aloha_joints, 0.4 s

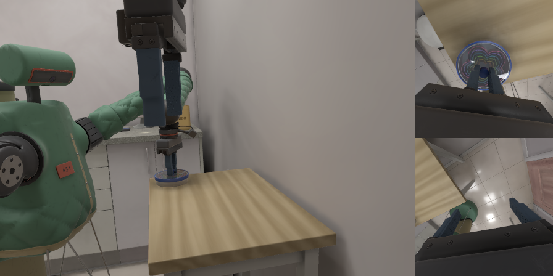R joints -5 115 26 106 -60 100 -154, 583 -541 296, 0 0 -100, 0 -100 0, 110. L joints 123 40 -110 139 109 -74 76, 466 78 42, 0 1 -100, -28 -96 -1, 19. Torso joints 454. Camera 648 -875 316, -5 98 -17, 100 4 -5
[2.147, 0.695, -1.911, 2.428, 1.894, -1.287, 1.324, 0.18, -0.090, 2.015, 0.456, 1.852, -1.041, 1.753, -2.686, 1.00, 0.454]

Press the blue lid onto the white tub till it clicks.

[2.140, 0.690, -1.915, 2.430, 1.885, -1.284, 1.330, 0.12, -0.092, 2.019, 0.458, 1.847, -1.038, 1.754, -2.688, 1.00, 0.452]
